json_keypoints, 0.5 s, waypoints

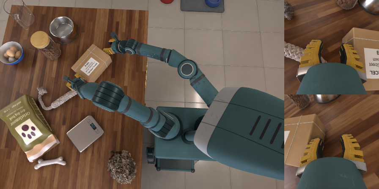R 534 506 55, 25 79 -56, 91 -38 -14, 45. L 301 692 61, 47 59 -66, 80 -60 3, 45. Camera -26 271 1149, 23 1 -97, 5 -100 0
{"right": {"points": [504.2, 410.7, 122.2, 504.1, 518.3, 59.8, 563.8, 493.2, 50.8]}, "left": {"points": [244.5, 620.7, 139.5, 326.8, 672.2, 61.8, 274.8, 711.1, 59.8]}}

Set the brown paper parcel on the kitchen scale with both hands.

{"right": {"points": [497.5, 414.7, 146.0, 498.4, 521.7, 83.4, 556.1, 497.5, 74.7]}, "left": {"points": [251.3, 615.9, 163.3, 333.1, 668.0, 85.7, 282.2, 706.0, 83.7]}}
